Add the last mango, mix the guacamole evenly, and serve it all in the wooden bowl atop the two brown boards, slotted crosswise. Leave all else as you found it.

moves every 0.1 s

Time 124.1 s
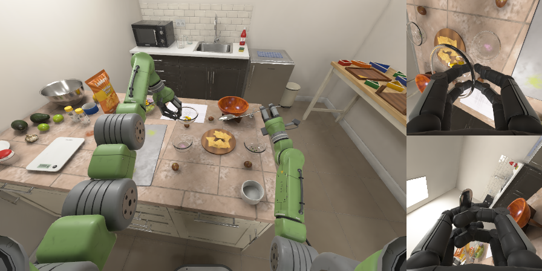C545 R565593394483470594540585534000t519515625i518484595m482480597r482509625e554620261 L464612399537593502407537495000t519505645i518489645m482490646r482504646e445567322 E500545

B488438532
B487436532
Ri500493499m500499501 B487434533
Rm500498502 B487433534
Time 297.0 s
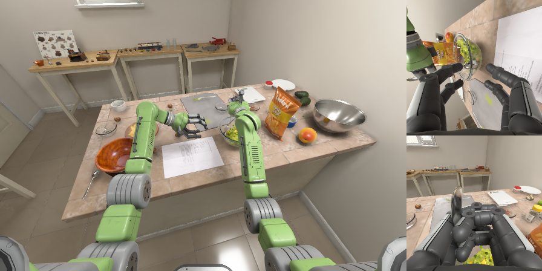C545 R536606421496521598600496505000t521526616i518488577m482486581r482519615e544627291 L495623386583553518448585489042t519529647i518471647m482471647r482529647e446604299 E500545

R516510496500500494500
R524508495499501492500
R529504496499502489500i500498505
R530496497499497490500
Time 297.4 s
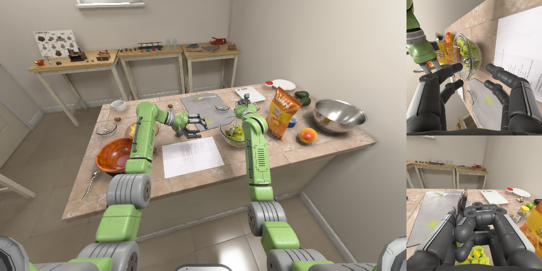C545 R547609420499522598599484504000t521527616i518490577m482485581r482518615e547629289 L495623386583553518448585489042t519529647i518471647m482471647r482529647e446604299 E500545

R527485498499490495500
R515471497500487498500
R499459496500487498500
R482456494499487500500
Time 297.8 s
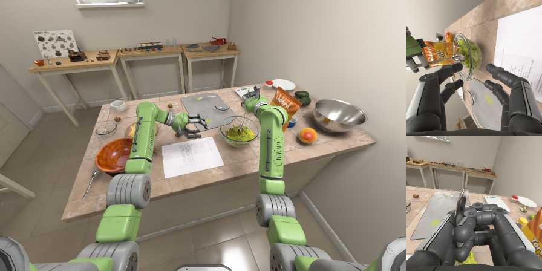C545 R549596419483522596596482521000t521527616i518490578m482485581r482518615e552625292 L495623386583553518448585489042t519529647i518471647m482471647r482529647e446604298 E500545

R469462491496487503500i500496502m500498505
R463477486494488507500i500495501
R464493481493490510500i500494500
R474501483495493508500i500494499
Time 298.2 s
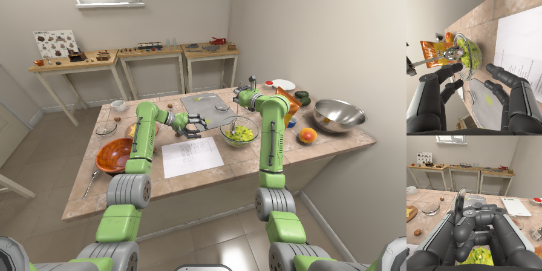C545 R535589413466527590593495537000t521526616i518489578m482485581r482518615e552620295 L495623386583553518448585489042t519529647i518471647m482471647r482529647e446604299 E500545

Ri500493498
R498500498
hold
Ri500497505
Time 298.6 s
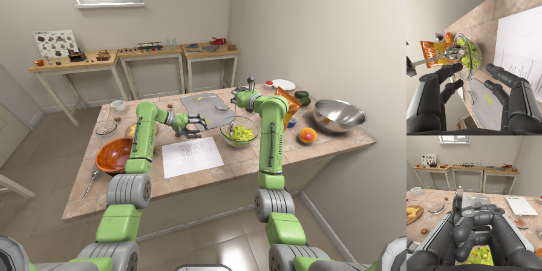C545 R533590412464527589592496538000t520526616i518488577m482485581r482518615e551620295 L495623386583553518448585489042t519529647i518471647m482471647r482529647e446604299 E500545

hold
Ri500498506
R499498498
Ri500498505
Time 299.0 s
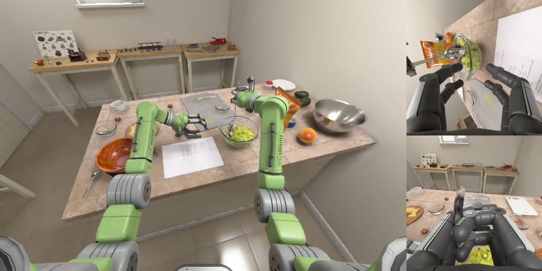C545 R533589412464527589592496538000t521526616i518489578m482485581r482518615e551620295 L495623386583553518448585489042t519529647i518471647m482471647r482529647e446604299 E500545

Ri500497504
hold
hold
Ri500496503
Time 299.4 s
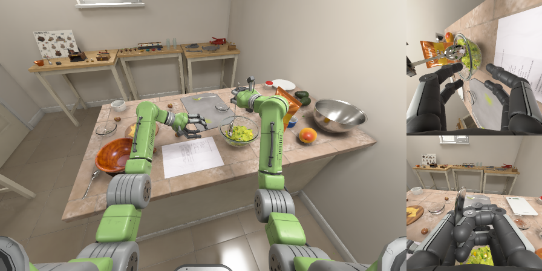C545 R533589412464527589592496538000t521527616i518489578m482485581r482519615e551620295 L495623386583553518448585489042t519529647i518471647m482471647r482529647e446604299 E500545

Ri500496502
Ri500495502
R500499499i500495501
hold
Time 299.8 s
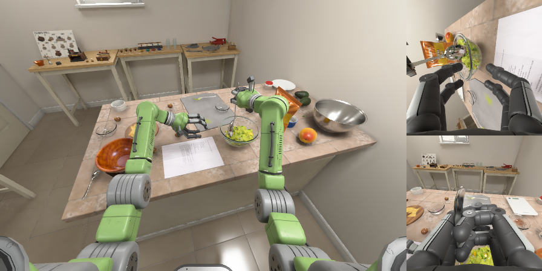C545 R533589412464527589592496538000t521526616i518489578m482485581r482519615e551620295 L495623386583553518448585489042t519529647i518471647m482471647r482529647e446604299 E500545

hold
hold
Ri500497504
hold
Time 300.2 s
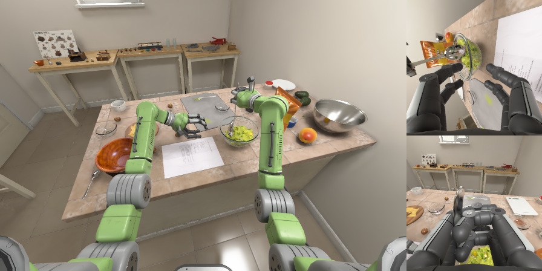C545 R533589412464527589592496538000t521526616i518488578m482485581r482519615e551620295 L495623386583553518448585489042t519529647i518471647m482471647r482529647e446604299 E500545

hold
hold
Ri500496503
Ri500496502
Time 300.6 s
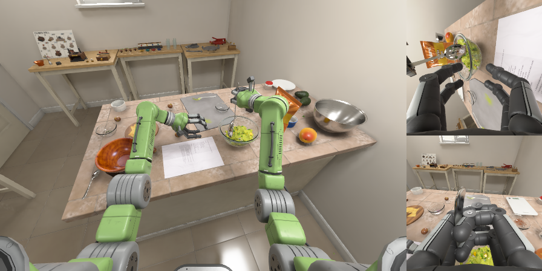C545 R533589412464527589592496538000t521527616i518489578m482485581r482519615e551620295 L495623386583553518448585489042t519529647i518471647m482471647r482529647e446604299 E500545

hold
Ri500496503
hold
hold
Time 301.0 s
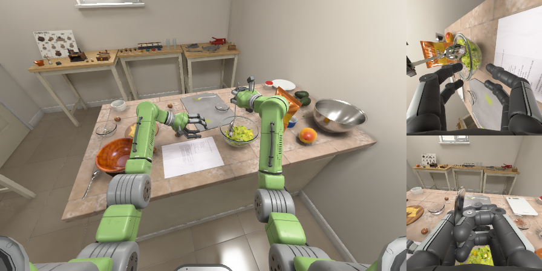C545 R533589412464527589592496538000t521526616i518489578m482485581r482519615e551620295 L495623386583553518448585489042t519529647i518471647m482471647r482529647e446604299 E500545

Ri500495502
hold
Ri500495501
hold
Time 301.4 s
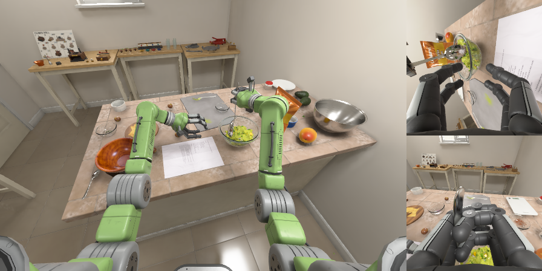C545 R533589412464527589592496538000t521526616i518488578m482485581r482519615e551620295 L495623386583553518448585489042t519529647i518471647m482471647r482529647e446604299 E500545

hold
Ri500497504
hold
hold
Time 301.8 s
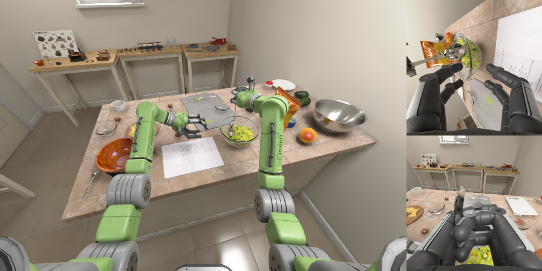C545 R533589412464527589592496538000t521527616i518488578m482485581r482519615e551620295 L495623386583553518448585489042t519529647i518471647m482471647r482529647e446604299 E500545

Ri500496503
hold
Ri500496502
hold
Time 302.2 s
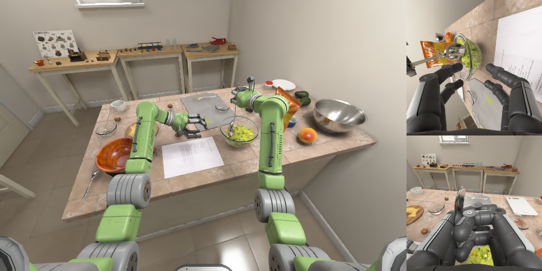C545 R533589412464527589592496538000t521526616i518489578m482485581r482519615e551620295 L495623386583553518448585489042t519529647i518471647m482471647r482529647e446604299 E500545

hold
hold
hold
Ri500497504
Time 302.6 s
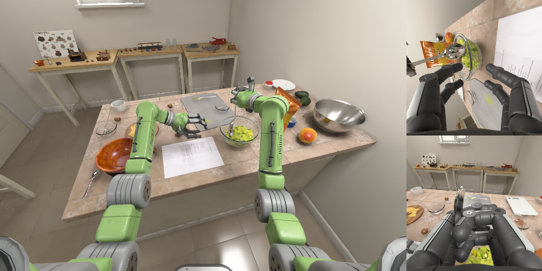C545 R533589412464527589592496538000t521526616i518488578m482485581r482519615e551620295 L495623386583553518448585489042t519529647i518471647m482471647r482529647e446604299 E500545

hold
Ri500496503
Ri500496502
Ri500495502
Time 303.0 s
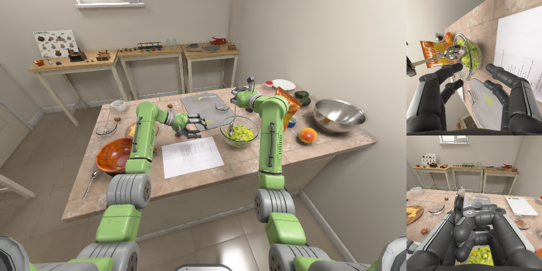C545 R533589412464527589592496538000t521527616i518488578m482485581r482519615e551620295 L495623386583553518448585489042t519529647i518471647m482471647r482529647e446604299 E500545

Ri500495501
hold
hold
Ri500496504
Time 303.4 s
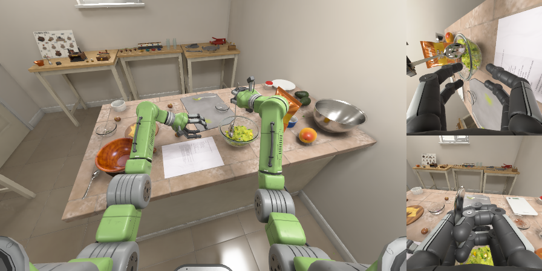C545 R533589412464527589592496538000t520526616i518488578m482485581r482519615e551620295 L495623386583553518448585489042t519529647i518471647m482471647r482529647e446604299 E500545

hold
Ri500496503
hold
hold
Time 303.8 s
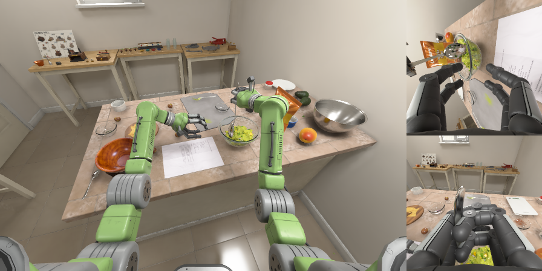C545 R533589412464527589592496538000t521526616i518488578m482485581r482519615e551620295 L495623386583553518448585489042t519529647i518471647m482471647r482529647e446604299 E500545

Ri500496502
hold
hold
hold
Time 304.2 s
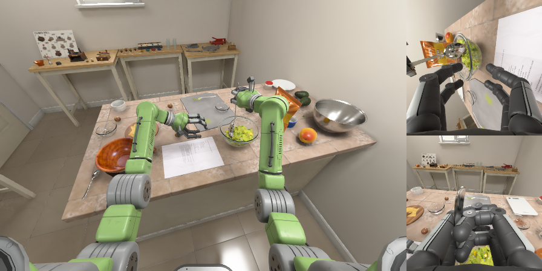C545 R533589412464527589592496538000t521526616i518488578m482485581r482519615e551620295 L495623386583553518448585489042t519529647i518471647m482471647r482529647e446604299 E500545

hold
hold
Ri500496503
hold
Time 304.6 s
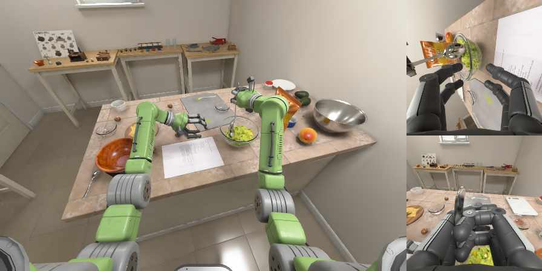C545 R533589412464527589592496538000t521526616i518489578m482485580r482519615e551620295 L495623386583553518448585489042t519529647i518471647m482471647r482529647e446604299 E500545

hold
Ri500495502
Ri500495501
hold
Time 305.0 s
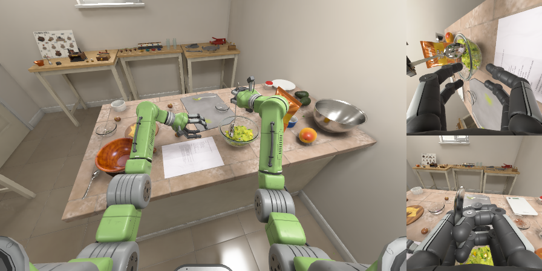C545 R533589412464527589592496538000t521526616i518488578m482485581r482519615e551620295 L495623386583553518448585489042t519529647i518471647m482471647r482529647e446604299 E500545

hold
Ri500496503
hold
hold
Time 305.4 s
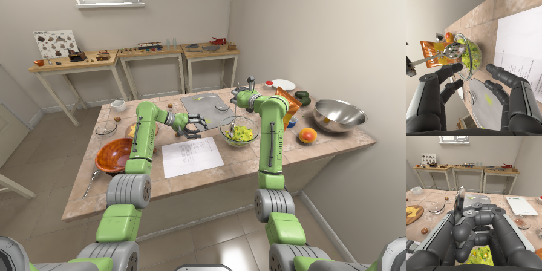C545 R533589412464527589592496538000t521526616i518488578m482485581r482519615e551620295 L495623386583553518448585489042t519529647i518471647m482471647r482529647e446604299 E500545

hold
Ri500496502
Ri500495502
Ri500496503
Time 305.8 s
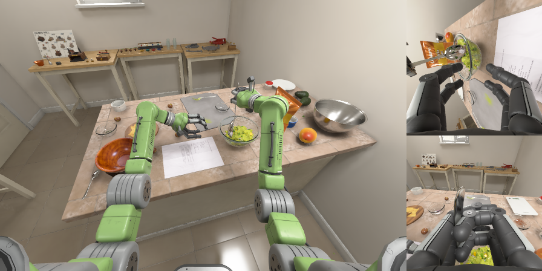C545 R533589412464527589592496538000t520526616i518488578m482485581r482519615e551620295 L495623386583553518448585489042t519529647i518471647m482471647r482529647e446604299 E500545

hold
hold
Ri500496502
Ri500495502
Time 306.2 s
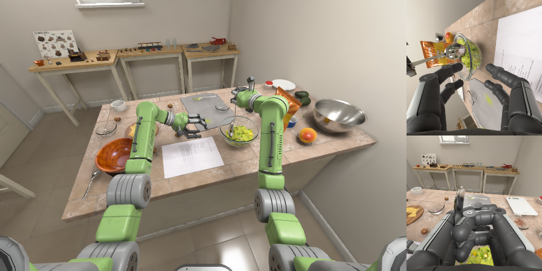C545 R533589412464527589592496538000t521526616i518489578m482485581r482519615e551620295 L495623386583553518448585489042t519529647i518471647m482471647r482529647e446604299 E500545

Ri500495501
hold
hold
hold
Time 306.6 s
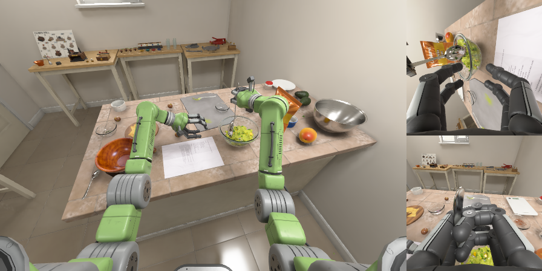C545 R533589412464527589592496538000t521526616i518488578m482485581r482519615e551620295 L495623386583553518448585489042t519529647i518471647m482471647r482529647e446604299 E500545

hold
hold
hold
hold
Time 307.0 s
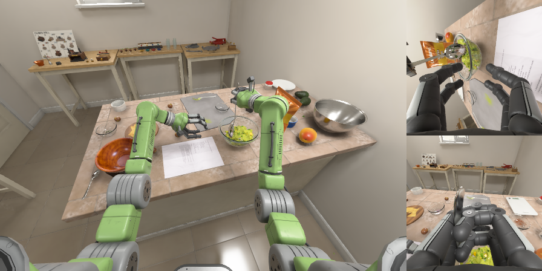C545 R533589412464527589592496538000t520526616i518488578m482485581r482519615e551620295 L495623386583553518448585489042t519529647i518471647m482471647r482529647e446604299 E500545

hold
hold
hold
hold
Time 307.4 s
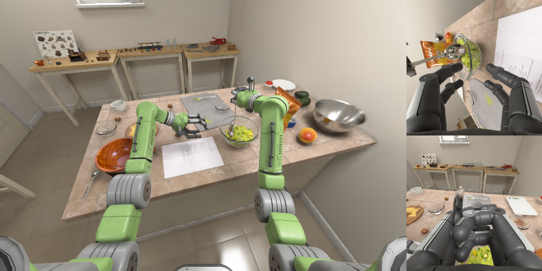C545 R533589412464527589592496538000t521526616i518488578m482485581r482519615e551620295 L495623386583553518448585489042t519529647i518471647m482471647r482529647e446604299 E500545

hold
hold
hold
hold
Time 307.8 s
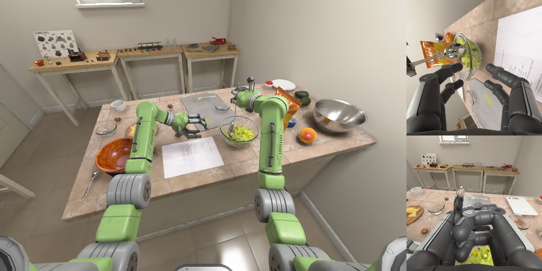C545 R533589412464527589592496538000t521526616i518488578m482485581r482519615e551620295 L495623386583553518448585489042t519529647i518471647m482471647r482529647e446604299 E500545

hold
hold
hold
hold
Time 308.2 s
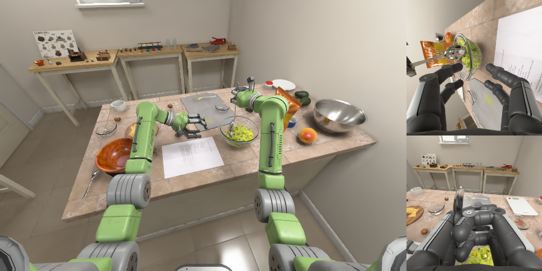C545 R533589412464527590592496538000t520526616i518488578m482485581r482519615e551620295 L495623386583553518448585489042t519529647i518471647m482471647r482529647e446604299 E500545

hold
hold
hold
hold
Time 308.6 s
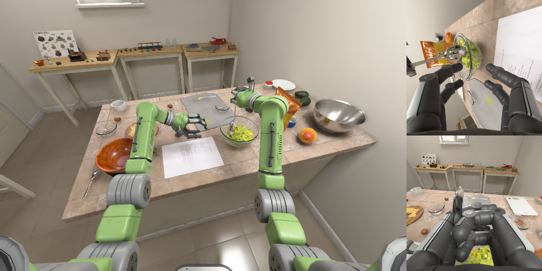C545 R533589412464527590592496538000t521526616i518488578m482485581r482519615e551620295 L495623386583553518448585489042t519529647i518471647m482471647r482529647e446604299 E500545

hold
hold
hold
hold
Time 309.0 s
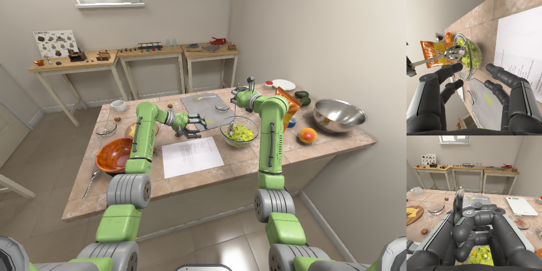C545 R533589412464527590592496538000t521526616i518488578m482485581r482519615e551620295 L495623386583553518448585489042t519529647i518471647m482471647r482529647e446604299 E500545

hold
hold
hold
hold
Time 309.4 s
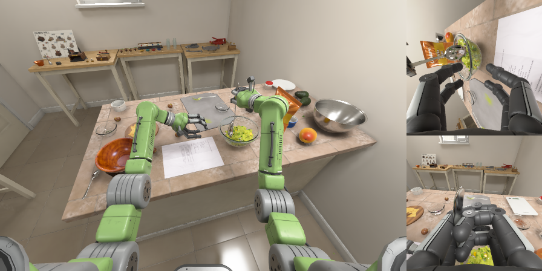C545 R533589412464527590592496538000t520526616i518488578m482485581r482519615e551620295 L495623386583553518448585489042t519529647i518471647m482471647r482529647e446604299 E500545

hold
R500491499 L499495487500499500500
R499481499 L498490474500498501500
R497471502500500501500 L504487462499494503500
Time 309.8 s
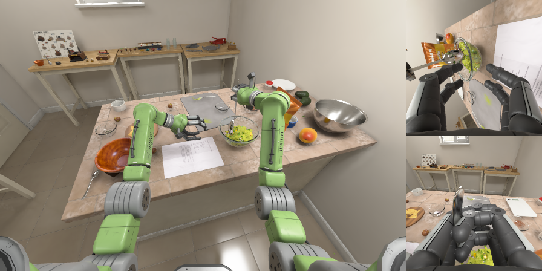C545 R533585412464527589592497538000t521526616i518488578m482485581r482519615e551618296 L494621379581554520447584487042t519529647i518471647m482471647r482529647e446606293 E500545

R494467509500499503500 L514487458499490504500
R486473522499499506500 L529496480498488504500
R479482534498498510500 L541508510498489504500
R473486541497498512500 L542516532498491503500
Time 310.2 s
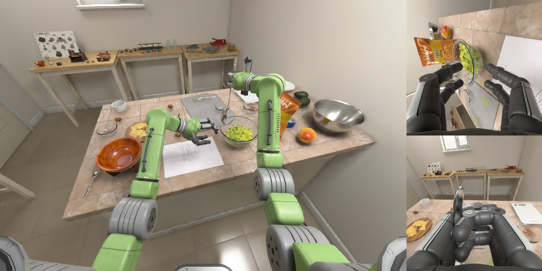C545 R526574425459525588591508540000t521526616i518488578m482485581r482519615e550607307 L508621377574560532445580476042t519529647i518471647m482471647r482529647e452610285 E500545

R471487541497497514500 L536518540499493502500
R467483536497497517500 L526515534500495502500
R465478528497497519500 L517509523
R461473519497496521500 L508503510
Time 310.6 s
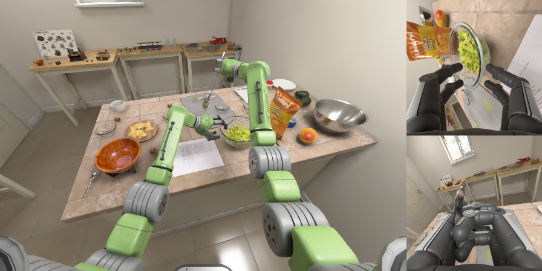C545 R511566438449518584584533543000t520526616i518488578m482485581r482519615e545593315 L518628389570562535445578472042t519529647i518471647m482471647r482529647e458607292 E500545

R460472511497496523500 L501499501501499500500
R460472499496496525500
R463475488496496524500
R473481482497497519500
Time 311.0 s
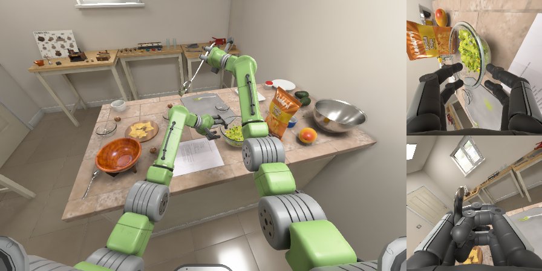C545 R495555438440504580564562545000t521526616i518488578m482485581r482519615e540586319 L518627390570562536445579472042t519529647i518471647m482471647r482529647e459607294 E500545

R485487480498498512500
R494493486
R498497494501500502500
hold
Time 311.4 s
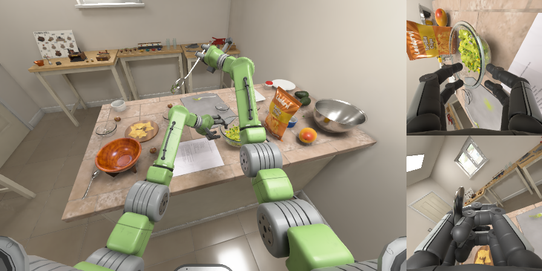C545 R492552433439500579559567545000t521526616i518488578m482485581r482519615e538589316 L518627390570562536445579472042t519529647i518471647m482471647r482529647e459607294 E500545

hold
hold
hold
hold
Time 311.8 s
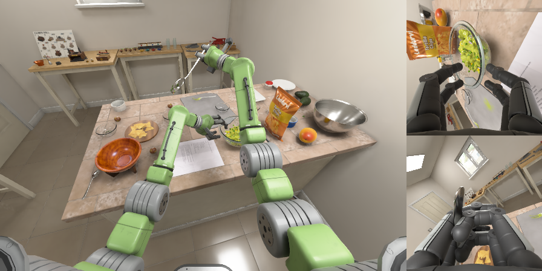C545 R492552433439500579559567545000t520526616i518488578m482485581r482519615e538590316 L518627390570562536445579472042t519529647i518471647m482471647r482529647e459607293 E500545

R500499498
R500499498500500500500
hold
hold
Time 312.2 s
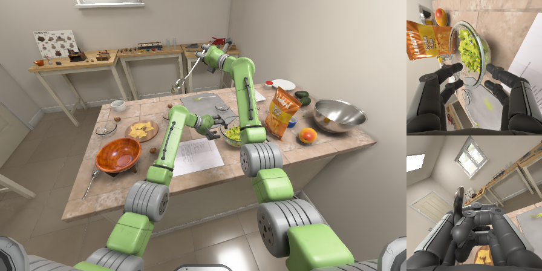C545 R492552433439500579558567545000t521526616i518488578m482485581r482519615e538589316 L518627390570562536445579472042t519529647i518471647m482471647r482529647e459607294 E500545

hold
hold
hold
hold
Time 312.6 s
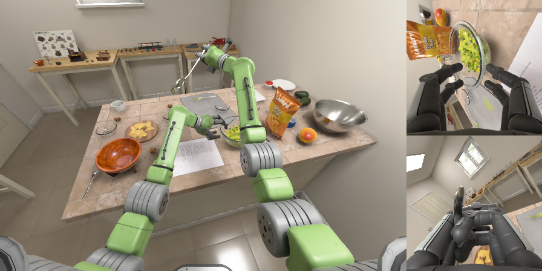C545 R492552433439500579558567545000t521526616i518488578m482485581r482519615e538589316 L518627390570562536445579472042t519529647i518471647m482471647r482529647e459607294 E500545

hold
hold
hold
hold
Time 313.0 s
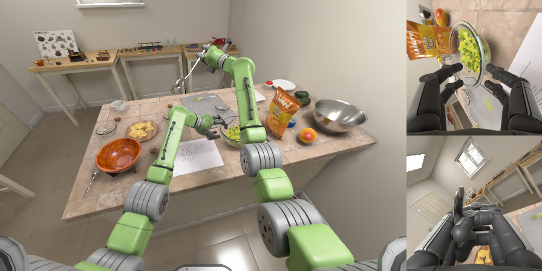C545 R492552433439500579558567545000t520526616i518488578m482485581r482519615e538589316 L518627390570562536445579472042t519529647i518471647m482471647r482529647e459607294 E500545

hold
hold
hold
L500500499
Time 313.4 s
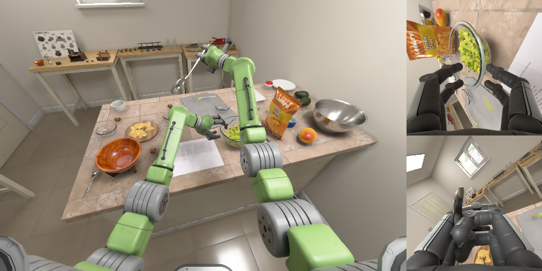C545 R492552433439500579558567545000t521526616i518488578m482485581r482519615e538589316 L518627390570562536445579472042t519529647i518471647m482471647r482529647e459607294 E500545

L502506500
L504512501
L506518502
L508522503
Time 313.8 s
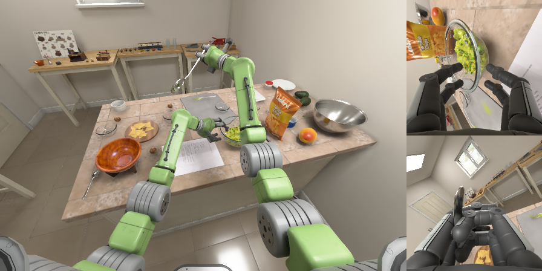C545 R492552433439500579558567545000t521526616i518488578m482485581r482519615e538589316 L520634391570562535445578472042t519529647i518471647m482471647r482529647e460608294 E500545

L510523504
L509522504
L508520503
L507517502
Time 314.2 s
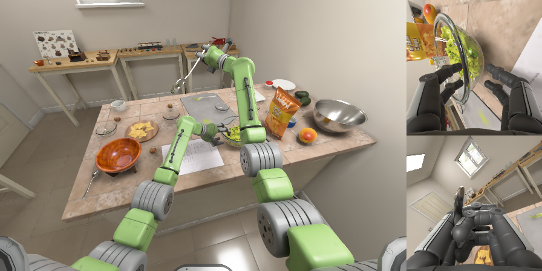C545 R492552433439500579558567545000t520526616i518488578m482485581r482519615e538589316 L524643393570562535445579472042t519529647i518471647m482471647r482529647e461611295 E500545

L505513501
L503508500
hold
L500501499
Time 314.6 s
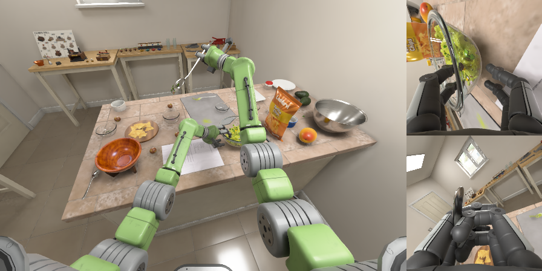C545 R492552433439500579558567545000t521526616i518488578m482485581r482519615e538589316 L525647394570562536445579472042t519529647i518471647m482471647r482529647e462612296 E500545

hold
hold
hold
Lt500497500i500503500m500504500r500496500
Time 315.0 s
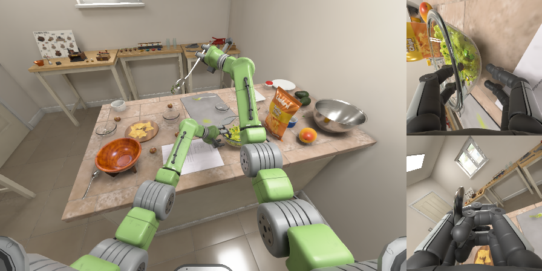C545 R492552433439500579558567545000t521526616i518488578m482485581r482519615e538589316 L525647394570562536445579472042t519529647i518471647m482471647r482529647e462612296 E500545

Lt500495500i500505500m500506500r500495500
Lt500495500i500505500r500495500
Lt500495500i500505500m500506500r500495500
Lt500495500i500505500m500506500r500495500
